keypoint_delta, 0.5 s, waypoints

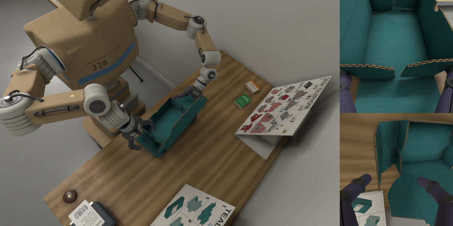R -32 754 281, 42 91 3, 57 -29 77, 79, tips 0 -52 146, 0 43 145. L 135 884 479, -50 64 -58, -76 -1 65, 126, tips 0 88 139, 0 -82 143. Base. Camera 1755, 7 88 47, 100 -8 0

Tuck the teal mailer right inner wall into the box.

R480509464533492556496487509t500517488i500489486 L500500500500500500500500500t500496503i500505503 B500500500
